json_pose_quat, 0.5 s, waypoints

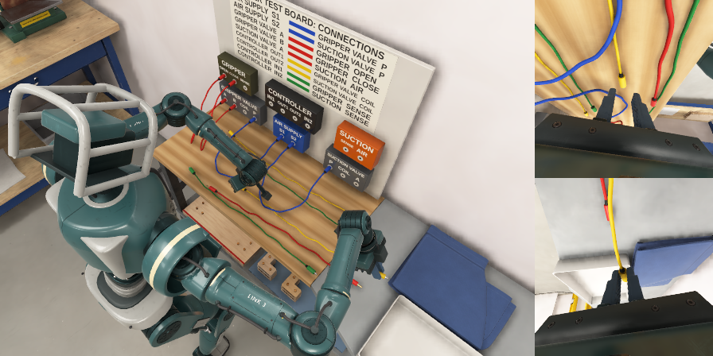R 405 -557 133, 8 -49 -87, 99 16 1, 12. L 418 -18 52, 14 48 -87, -96 26 0, 29. Base. Camera -83 -589 1105, 44 39 -81, 65 -76 -1
{"right": {"position": [0.405, -0.557, 0.133], "rotation": [0.197, 0.627, 0.735, -0.164], "gripper": 0.012}, "left": {"position": [0.418, -0.018, 0.052], "rotation": [0.206, -0.586, 0.768, 0.155], "gripper": 0.029}, "base": [0.000, 0.000, 0.000]}

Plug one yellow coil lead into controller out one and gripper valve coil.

{"right": {"position": [0.405, -0.556, 0.133], "rotation": [0.198, 0.627, 0.735, -0.164], "gripper": 0.000}, "left": {"position": [0.418, -0.017, 0.052], "rotation": [0.206, -0.586, 0.768, 0.154], "gripper": 0.026}}
